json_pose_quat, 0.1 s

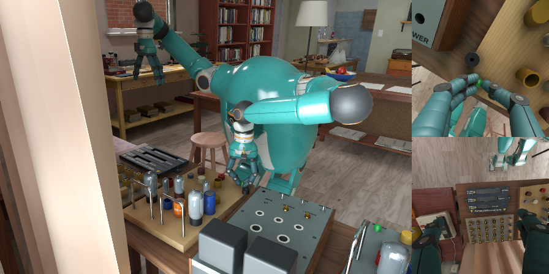R 362 -299 322, 0 0 -100, 0 100 0, 126, tips 0 -75 146, 12 74 147, -12 74 147. L 340 133 37, 0 1 -100, 54 -84 -1, 5, tips 0 10 144, 12 -11 146, -12 -12 145. Base. Camera 1058 603 520, -70 -61 -36, -66 75 1
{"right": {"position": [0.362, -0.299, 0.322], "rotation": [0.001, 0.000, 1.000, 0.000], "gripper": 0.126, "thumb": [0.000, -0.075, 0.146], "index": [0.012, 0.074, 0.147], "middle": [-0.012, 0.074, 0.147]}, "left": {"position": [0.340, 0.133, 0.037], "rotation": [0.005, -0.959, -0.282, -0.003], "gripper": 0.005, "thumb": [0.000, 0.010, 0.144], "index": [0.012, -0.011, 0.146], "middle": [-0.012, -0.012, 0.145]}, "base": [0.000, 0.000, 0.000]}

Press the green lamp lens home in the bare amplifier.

{"right": {"position": [0.363, -0.299, 0.322]}, "left": {"position": [0.340, 0.133, 0.045], "rotation": [0.005, -0.958, -0.286, -0.003], "gripper": 0.000, "thumb": [0.000, 0.002, 0.141], "index": [0.012, 0.001, 0.142], "middle": [-0.012, -0.008, 0.144]}}
